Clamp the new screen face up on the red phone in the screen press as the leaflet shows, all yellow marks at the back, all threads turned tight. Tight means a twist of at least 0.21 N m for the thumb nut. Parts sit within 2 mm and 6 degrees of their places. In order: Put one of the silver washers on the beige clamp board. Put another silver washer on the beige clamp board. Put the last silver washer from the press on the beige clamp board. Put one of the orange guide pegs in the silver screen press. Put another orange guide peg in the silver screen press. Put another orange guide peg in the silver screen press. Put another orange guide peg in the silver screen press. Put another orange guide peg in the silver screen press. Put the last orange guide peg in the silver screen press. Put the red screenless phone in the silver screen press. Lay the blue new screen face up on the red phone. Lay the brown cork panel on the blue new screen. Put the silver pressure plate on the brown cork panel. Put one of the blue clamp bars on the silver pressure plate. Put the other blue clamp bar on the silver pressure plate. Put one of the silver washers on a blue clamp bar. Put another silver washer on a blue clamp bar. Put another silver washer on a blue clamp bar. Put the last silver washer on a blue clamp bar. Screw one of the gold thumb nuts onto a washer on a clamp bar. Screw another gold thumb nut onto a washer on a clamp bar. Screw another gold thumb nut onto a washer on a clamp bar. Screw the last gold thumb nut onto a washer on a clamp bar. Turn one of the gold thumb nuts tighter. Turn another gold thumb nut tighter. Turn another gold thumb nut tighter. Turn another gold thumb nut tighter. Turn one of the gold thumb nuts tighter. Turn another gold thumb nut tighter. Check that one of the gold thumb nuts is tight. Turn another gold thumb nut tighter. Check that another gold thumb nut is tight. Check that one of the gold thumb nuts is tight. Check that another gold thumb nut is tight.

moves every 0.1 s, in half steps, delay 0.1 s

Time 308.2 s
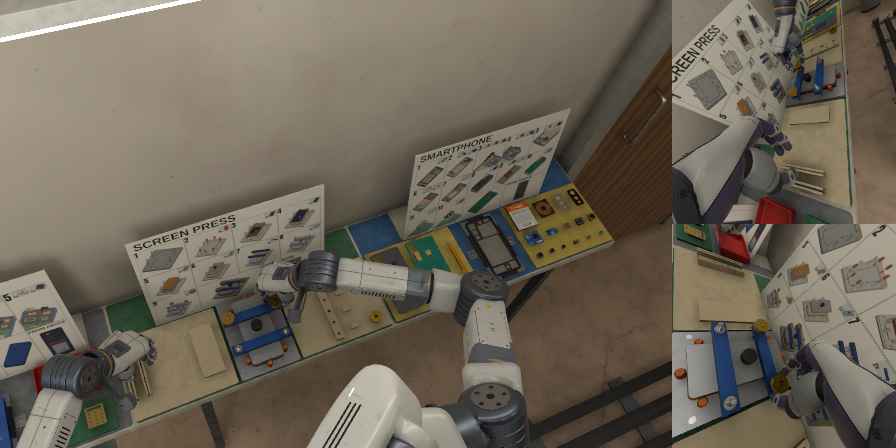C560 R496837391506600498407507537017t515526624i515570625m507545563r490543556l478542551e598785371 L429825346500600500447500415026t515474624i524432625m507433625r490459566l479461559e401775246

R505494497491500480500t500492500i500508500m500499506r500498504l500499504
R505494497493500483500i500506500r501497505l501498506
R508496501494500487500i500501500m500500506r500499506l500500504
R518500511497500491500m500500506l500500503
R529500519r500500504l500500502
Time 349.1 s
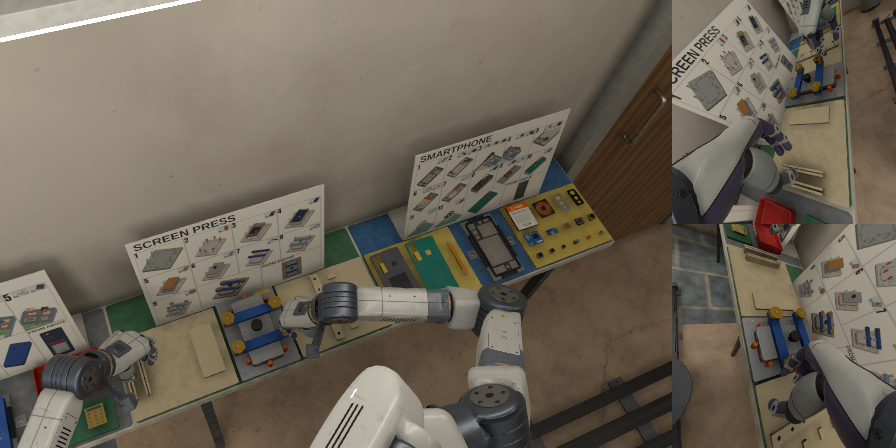C560 R510836368519598492409521536024t515517624i516568625m507544574r491540566l479539559e605790366 L429824346500600500447500415026t515474624i524432625m507433625r490459566l479461559e401776246

R465502529i500508501
R483502544i499511501
R506502550i498511501
R529502545i498507500
R544502519i498500500
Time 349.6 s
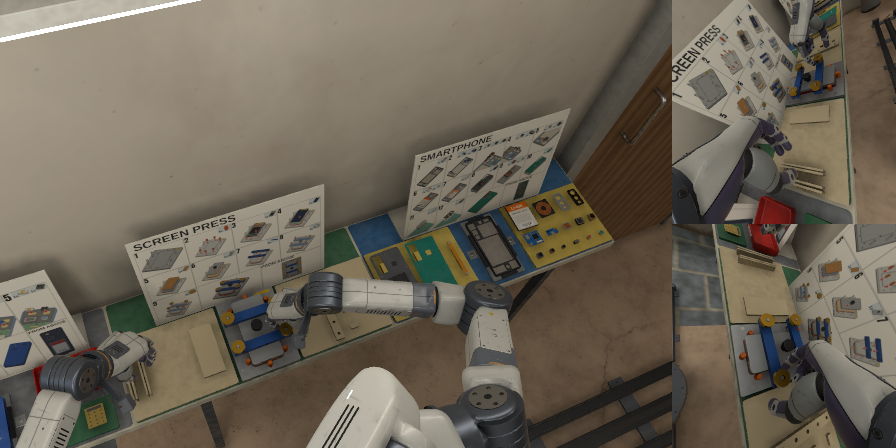C560 R507836375519598491409521536031t515517624i516581626m507544574r491540566l479539559e603789368 L429825346500600500447500415026t515474624i524432625m507433625r490459566l479461559e401776246

R544500493i499498500
R531500469i499496499
R513500456i500494499
R489500454i502492500
R467502452i502493500
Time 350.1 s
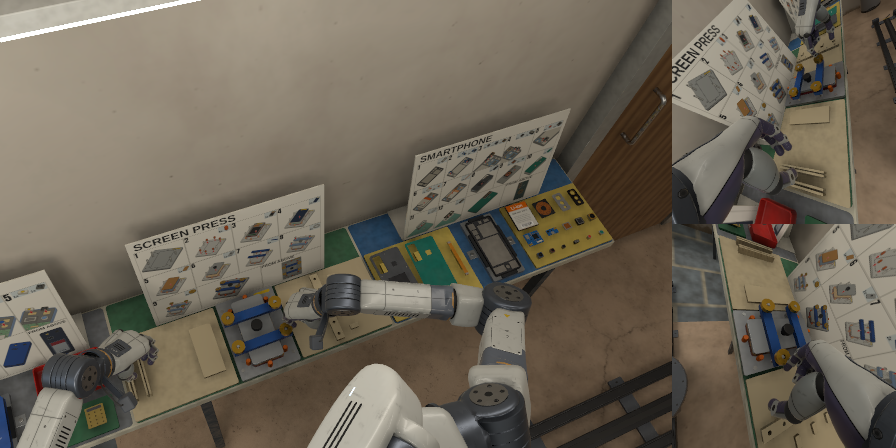C560 R514836371519598492410521538027t515517624i514573625m507544574r491540566l479539559e609788365 L429825347500600500447500415026t515474624i524432625m507433625r490459566l479461559e401776247

R452502474
R449504502500498498500i501505501
R461502530i500507501
R482502548i500510501
R510502550i499509501
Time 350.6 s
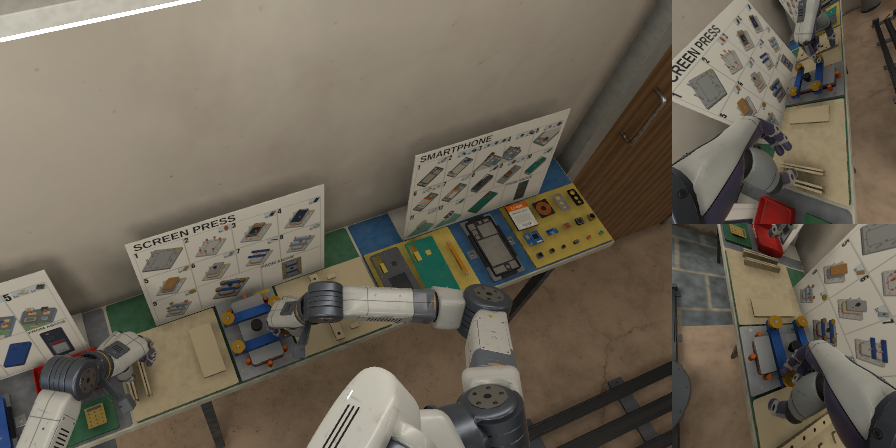C560 R505836371519598492409521536028t515517625i517575625m507544574r491540566l479539559e600790367 L428825346500600500447500415026t515474624i524432625m507433625r490459566l479461559e401776246

R532502542i498505500
R544502517
R542500493i499497500
R529500470i500496500e532492493
R513500458i501493500
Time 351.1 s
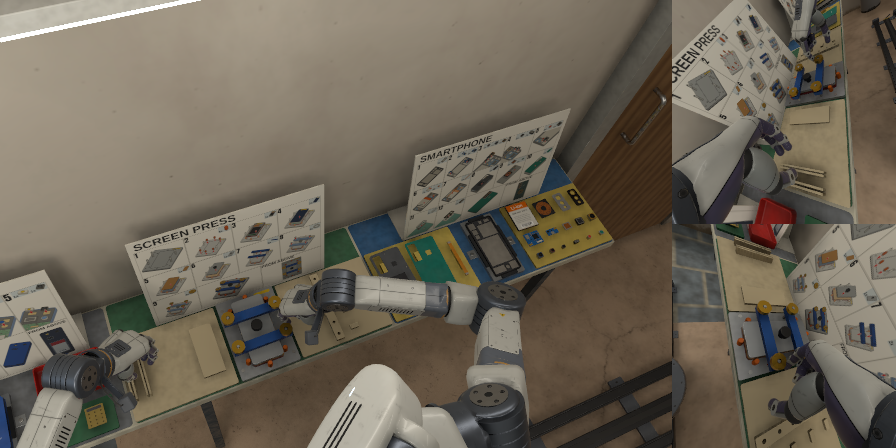C560 R513837375519598492409521537032t515517624i513583625m507544574r491540566l479539559e608788366 L429825346500600500447500415026t515474624i524432625m507433625r490459566l479461559e401776247

R492500452i502492500
R467502452i502492500
R452502472i502500501
R449504502i501505501
R461504530i500507501
